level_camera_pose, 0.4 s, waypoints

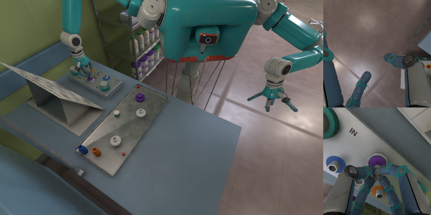R -422 633 705, 1 100 0, -81 1 59, 14, tips 0 -14 123, 14 0 123, 0 14 123, -14 0 123. L 551 585 450, 32 92 -23, -66 4 -75, 36, tips 0 25 124, 96 0 108, 0 -24 123, -96 0 108. Base. Camera 1578, 3 81 59, 100 -3 0
R395658426501600500419501559014t500500500i500500500m500500500r500500500 L638646363532592477434504425036t500500500i500500500m500500500r500500500 B500500500

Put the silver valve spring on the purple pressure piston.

R395661426501600499419501559000t500509495i487500493m500487493r512500493 Li499500500m500499500
